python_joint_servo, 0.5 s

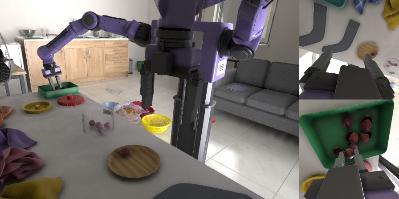R joints 126 61 -23 55 -1 -70 69, 303 -735 841, -18 4 -98, -96 19 18, 30. L joints 132 12 21 62 2 -89 38, 624 241 1074, 0 0 -100, 0 -100 0, 94. Torso joints 760. Base. Camera 963 430 1234, -77 -54 -35, -58 81 5
right.servo_j([2.205, 1.072, -0.404, 0.967, -0.020, -1.225, 1.208])
right.gripper.move(0.030)
left.servo_j([2.304, 0.217, 0.362, 1.088, 0.029, -1.549, 0.671])
left.gripper.move(0.094)
torso.move(0.760)
base.move(0.000, 0.000, 0.000)

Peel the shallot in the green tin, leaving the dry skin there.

right.servo_j([1.861, 1.056, -0.134, 0.735, 0.081, -1.322, 1.231])
left.servo_j([2.305, 0.219, 0.362, 1.089, 0.029, -1.548, 0.669])
